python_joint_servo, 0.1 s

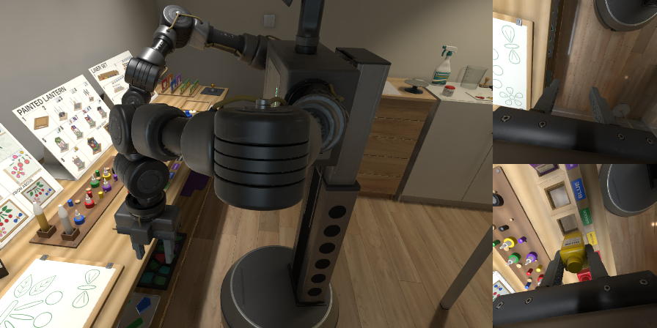R joints 109 -3 -121 86 -59 21 -75, 533 -16 129, -1 -1 -100, -96 27 0, 35. L joints 126 62 -129 121 -76 10 44, 419 429 173, 1 -1 -100, -98 18 -1, 50. Torso joints 728. Base. Camera 287 856 668, -9 -84 -54, -100 7 5
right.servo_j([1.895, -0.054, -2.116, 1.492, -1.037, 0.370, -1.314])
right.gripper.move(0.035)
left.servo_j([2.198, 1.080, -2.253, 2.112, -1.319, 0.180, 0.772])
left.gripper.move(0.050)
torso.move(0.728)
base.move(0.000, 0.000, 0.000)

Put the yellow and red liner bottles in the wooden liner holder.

right.servo_j([1.849, -0.141, -2.154, 1.366, -1.005, 0.389, -1.408])
right.gripper.move(0.024)
left.servo_j([2.213, 1.107, -2.260, 2.111, -1.344, 0.177, 0.744])
